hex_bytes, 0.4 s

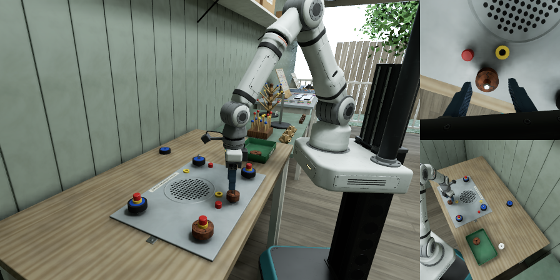R 77 373 679, 0 100 1, 3 -1 100, 56. Base. Camera 448, 1 32 95, 100 -2 0

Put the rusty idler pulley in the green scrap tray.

7AF7BB9D98008008007E6800800800
